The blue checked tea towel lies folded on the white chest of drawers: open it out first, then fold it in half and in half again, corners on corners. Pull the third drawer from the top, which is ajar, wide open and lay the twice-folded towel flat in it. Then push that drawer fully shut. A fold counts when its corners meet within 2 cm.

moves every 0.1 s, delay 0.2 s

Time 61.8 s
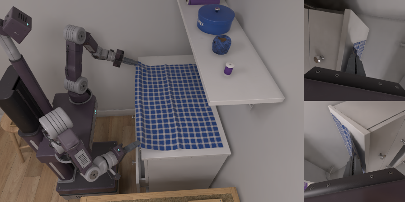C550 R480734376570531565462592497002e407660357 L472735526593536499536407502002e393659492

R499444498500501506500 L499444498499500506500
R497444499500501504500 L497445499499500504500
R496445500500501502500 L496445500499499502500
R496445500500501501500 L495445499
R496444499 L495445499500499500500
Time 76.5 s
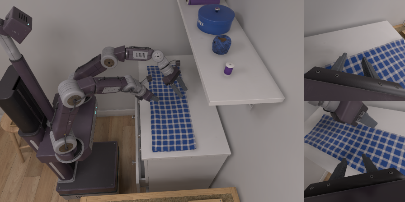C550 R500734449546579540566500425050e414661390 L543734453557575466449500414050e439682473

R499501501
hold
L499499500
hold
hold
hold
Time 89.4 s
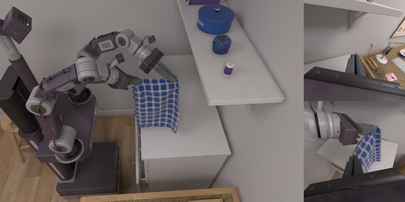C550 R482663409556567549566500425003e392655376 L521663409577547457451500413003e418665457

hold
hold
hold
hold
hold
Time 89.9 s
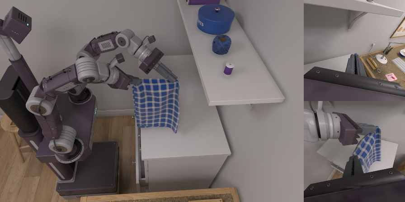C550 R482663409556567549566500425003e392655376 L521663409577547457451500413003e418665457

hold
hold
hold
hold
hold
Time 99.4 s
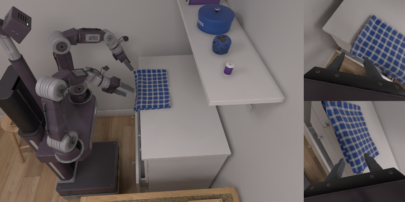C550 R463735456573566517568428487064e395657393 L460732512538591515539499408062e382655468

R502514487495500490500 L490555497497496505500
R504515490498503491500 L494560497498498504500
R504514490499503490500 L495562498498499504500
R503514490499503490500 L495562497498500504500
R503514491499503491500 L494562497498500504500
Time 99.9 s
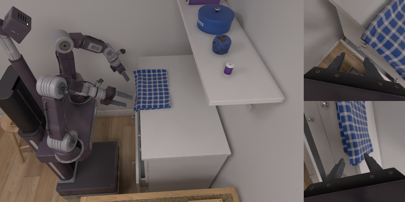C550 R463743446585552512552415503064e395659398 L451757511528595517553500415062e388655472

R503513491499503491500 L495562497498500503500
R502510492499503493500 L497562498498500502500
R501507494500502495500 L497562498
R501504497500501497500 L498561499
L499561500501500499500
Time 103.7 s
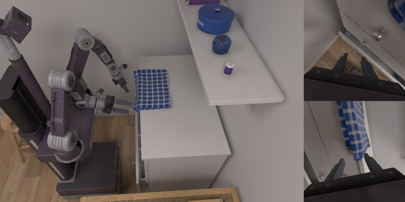C550 R464751441594535506534406502064e396668416 L449780510524596515553500415044e405660483

L504446502498496495500
L504456501494492493500
L503471501488487490500
L502482500483483488500
L502489500480481487500
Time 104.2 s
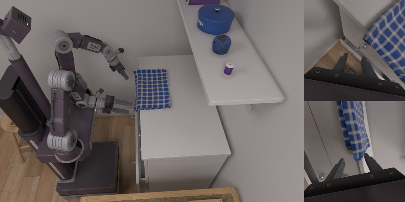C550 R464751441594535506534406502064e396668416 L451749511533593514559490420044e383655469

L503491500480480486500
L503491500480480486500
L502490500479480486500
L502490501479480486500
L502491502479481486500
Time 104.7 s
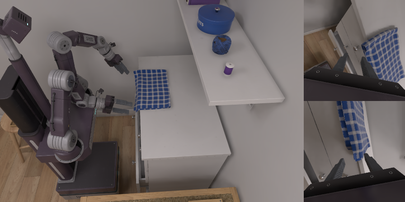C550 R464751441594535506535406502064e396668416 L452744512552586498574454451044e383655469

L503493501480484485500
L504495501483489483500
L505500501487497479500
L507503502491504474500
R500500500 L507505503495507472500
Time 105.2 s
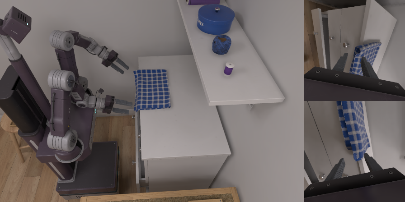C550 R464751441594535506535406502064e396668416 L453740513575565488565424497044e385655474

L506506503497508474500
L504504501499507480500
L503502499499505487500
L502501498500502494500
hold
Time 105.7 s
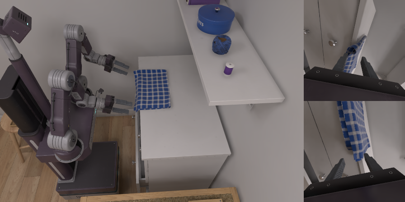C550 R464751442594535506535406502064e396668416 L456743515593525474526403501044e389667508

L500500498500500500500
hold
R500499500500500499500 L500499499500500500492
R502498503500500497500 L501500499502499496500
R503498508500500495500 L503501498505499491500
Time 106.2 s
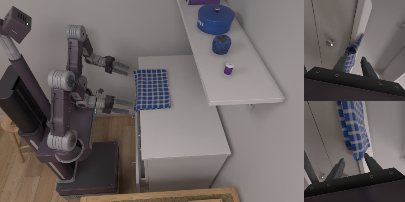C550 R464751441594534506534406502064e396668416 L456743514594519472520402501044e389670512

R505496514501500492500 L505503497507498485500
R507495517501500490500 L506503496509497481500
R509495516501500490500 L506504496510497479500
R511496513501499492500 L506503495511496478500
R514498508500499494500 L507502494511495479500
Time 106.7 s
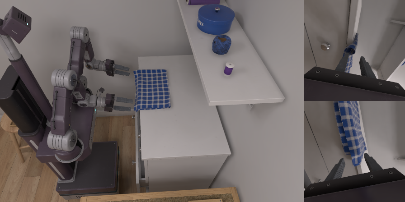C550 R467749448597522506522402501064e397675424 L458744513597499476497401490036e392684526

R517499503500500496500 L506502494510494481500
R518499501 L504502496507496487500
R517498501 L502501497504498493500
R515497500 L501499498502499497500
R513498500
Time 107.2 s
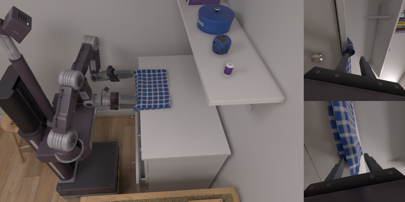C550 R475748451599515506514401501064e403678427 L461746511594472481467409474036e400703535

R510498500
R507499500
R505498500
R504499499
hold
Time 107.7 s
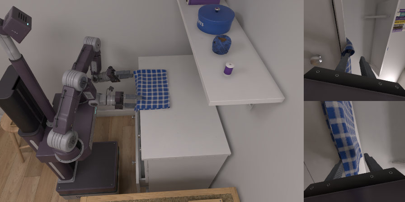C550 R481748452599515506515401501064e406678426 L461746511594470482466410472036e400704535

hold
hold
R502499499500500499500
hold
L501500498
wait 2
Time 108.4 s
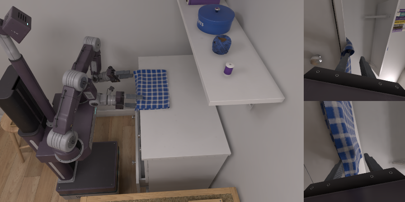C550 R481748452599515506515401501065e406678426 L461746511594470482466410472036e400704535

hold
L503501499
L505501499
L507501500
L509499500
L510498499
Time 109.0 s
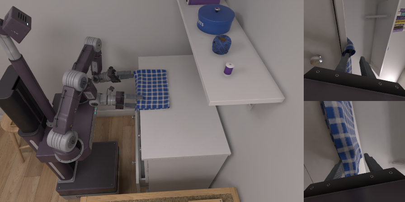C550 R481748452599515506515401501064e406678426 L463746511594470482466410473036e403704535

L510497499
L509497498
L508497498
L506495498
L504494498
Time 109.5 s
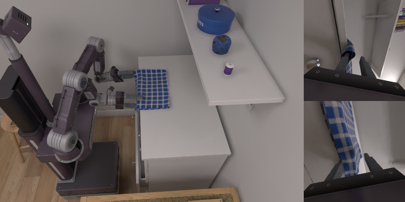C550 R481748452599515506515401501064e406678426 L468745511594470481466410473036e407703533

L503494497
L503495498
hold
hold
hold
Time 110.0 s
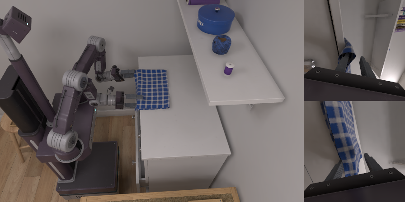C550 R481748452599515506515401501064e406678426 L469743510594470482466410472036e409700531

hold
L500499499500500500464
L501498499
L502498498
hold
L503499498
L504499498
L504499498
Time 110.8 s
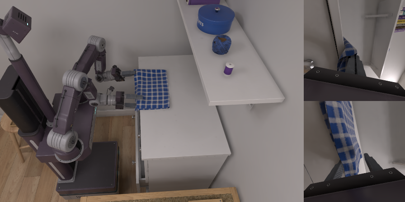C550 R481748452599515506515401501064e406678426 L470742510594470482466410473003e410700530

L503500499
hold
hold
hold
L500500500498501501500
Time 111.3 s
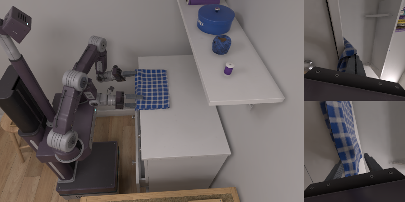C550 R481748452599515506515401501064e406678426 L471742509594470482466410473003e411700530

L500500503495502503500
L500500505492502505500
L499501506490502506500
L499501505491502505500
L500501504493502504500
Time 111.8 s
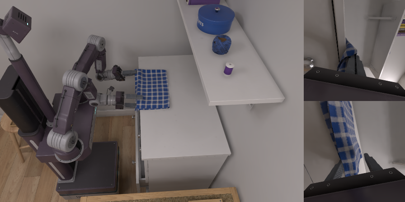C550 R481748452599515506515401501064e406678426 L471743511595473482470406482003e410698530

hold
hold
hold
hold
L500499501498500501500
L499500502496501502500
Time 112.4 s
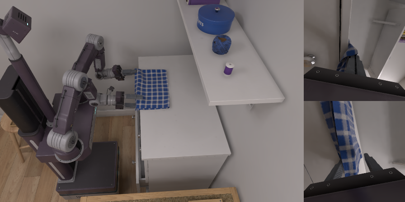C550 R481748452599515506515401501064e406678426 L471743513595476482474404490003e408696529

L499500503493502504500
L499500504491502505500
L498500505490502505500
L498501504490502505500
L499500503492502504500
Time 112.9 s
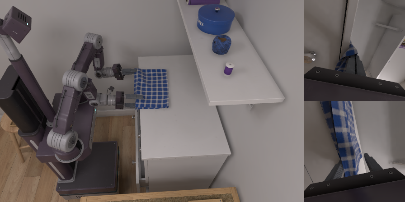C550 R481748452599515506515401501064e406678426 L470743515596480482480402501003e406694529

L500500502494501503500
hold
hold
hold
L500499500497500501500
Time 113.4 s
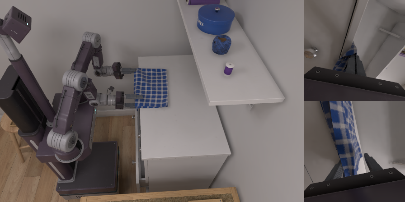C550 R481748452599515506515401501064e406678426 L470744516597483482485402512003e404692529

L500500502495501503500
L500500504492501504500
L500500505490501505500
L500500504491501505500
L500500502493501504500
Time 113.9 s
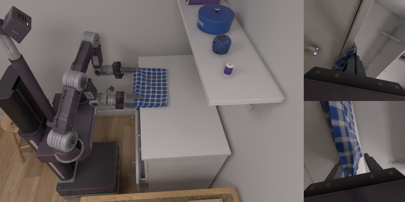C550 R481748452599515506515401501064e406678426 L469744518597485482489403521003e403690528

hold
L501499500
hold
hold
hold
L499500499
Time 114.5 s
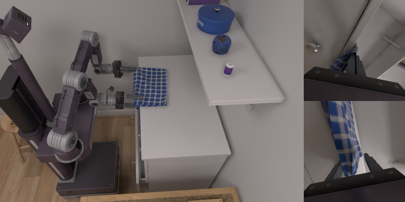C550 R481748452599515506515401501064e406678426 L469744519598488482494405529003e402688527

L497500498501500500500
L494501498503500501500
L492501498504500502500
R501500499 L492501498503500501500
R499500499 L494501498503500501500
R496501498 L496500499
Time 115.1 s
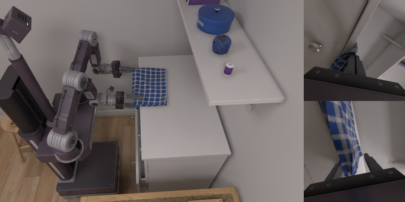C550 R481748452599515506515401501064e406678426 L467744519598490482495404526003e399687527

R492502498500500501500
R487504498500499504500
R484505499501498506500
R480507499501497509500
R478507498500496511500 L500500499
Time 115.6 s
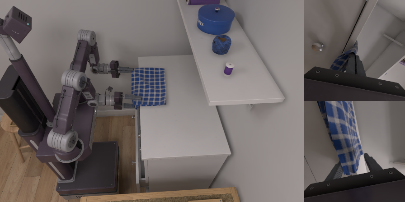C550 R477749451598518507518402501064e403676425 L465745518598491482496403524003e397687527

R474506498501495513500
R473506498501495514500
R477505499501495512500
R484504499501497509500 L500499499
R492502499500498505500
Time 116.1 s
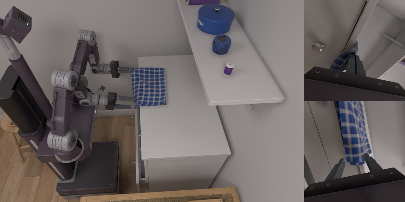C550 R465752451592536515536407502064e397669417 L465745518598491482496403524003e398687527

hold
hold
hold
hold
R501499499
